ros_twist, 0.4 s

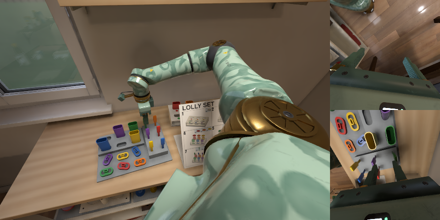R 440 -372 951, 0 -1 -100, 79 -61 1, 42. L 323 430 799, 0 0 -100, 0 100 0, 110. Base. Head -54 43. Camera 102 -67 1416, 43 -60 -68, -81 -58 0

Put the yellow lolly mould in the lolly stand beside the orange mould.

right_twist: {linear: {x: 0.042, y: 0.142, z: -0.052}, angular: {x: 0.01, y: -0.01, z: 0.04}}
right_gripper: {position: 0.042}
left_twist: {linear: {x: 0.000, y: 0.000, z: 0.000}, angular: {x: 0.00, y: 0.00, z: 0.00}}
left_gripper: {position: 0.110}
cmd_vel: {linear: {x: 0.000, y: 0.000}, angular: {z: 0.000}}
head: {pan: 0.00, tilt: 0.00}
